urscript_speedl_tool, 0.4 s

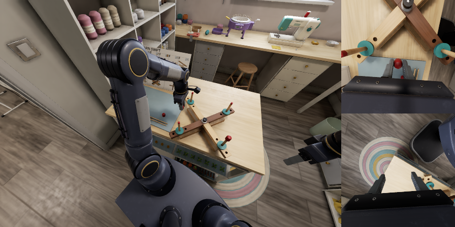R 471 441 113, 0 100 0, -98 0 -22, 70. L 71 545 453, 12 99 -6, -42 0 -91, 23. Base. Head 37 54. Camera 674, 0 81 59, 100 0 0

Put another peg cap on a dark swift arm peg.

speedl(in_tool([0.000, 0.000, 0.000, 0.00, 0.00, 0.00]), a=5) # right
rq_move(93) # right
speedl(in_tool([0.208, -0.087, -0.074, 0.00, 0.00, 0.00]), a=5) # left
rq_move(255) # left
set_base([0.000, 0.000, 0.000])
set_head([0.00, 0.00])
